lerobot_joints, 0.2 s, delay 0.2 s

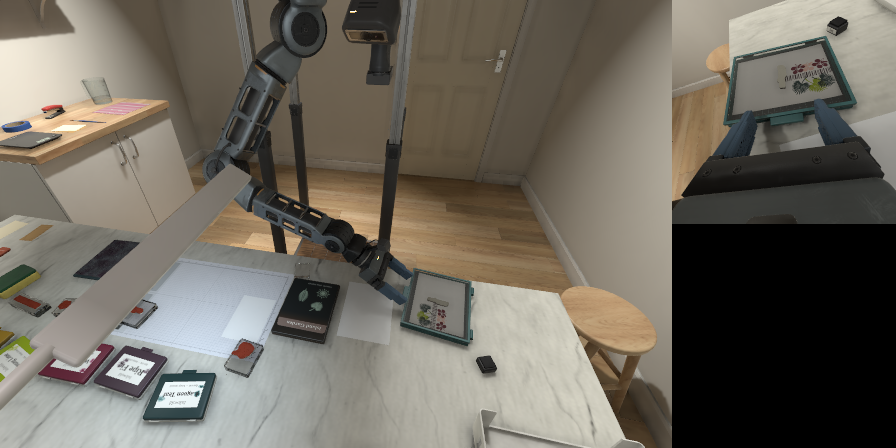R joints 55 41 -134 106 -144 21 -7, 570 331 35, 11 82 -56, 99 -14 -2, 81. Torso joints 470. Camera 1143 280 659, -78 -18 -60, -22 98 -1
{"j1.pos": 55.2, "j2.pos": 40.8, "j3.pos": -134.3, "j4.pos": 105.9, "j5.pos": -144.5, "j6.pos": 20.6, "j7.pos": -6.9, "grip.pos": 87, "t1.pos": 470.1}

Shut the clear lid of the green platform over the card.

{"j1.pos": 60.7, "j2.pos": 45.9, "j3.pos": -134.3, "j4.pos": 118.2, "j5.pos": -143.9, "j6.pos": 27.5, "j7.pos": -4.8, "grip.pos": 100, "t1.pos": 470.0}
